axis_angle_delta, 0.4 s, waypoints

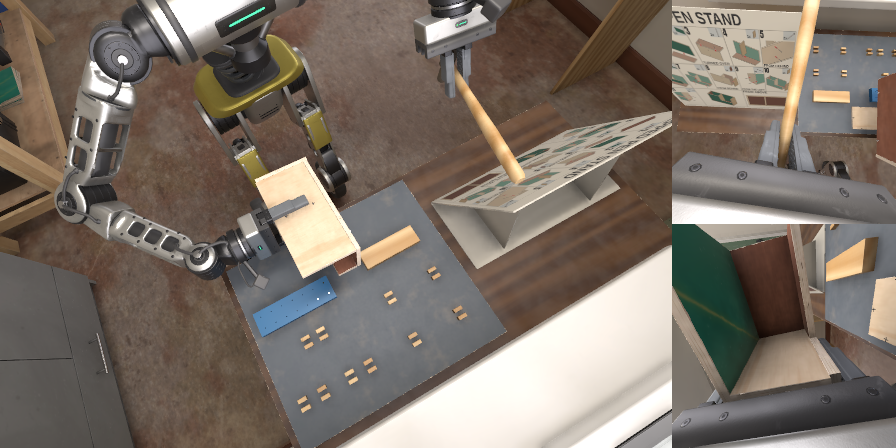R 417 -100 170, 11 99 -6, 10 -7 -99, 87. L 432 227 318, 46 -4 -88, -26 -96 -9, 13. Base. Camera 686 -160 806, -32 15 -94, 56 83 -6

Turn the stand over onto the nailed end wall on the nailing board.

right position: 0.6 2.1 -1.0; rotation: -0.08 -1.00 0.01 29.7; gripper: 4.7
left position: 0.0 0.0 0.1; gripper: 0.0
base: 0.0 0.0 0.0
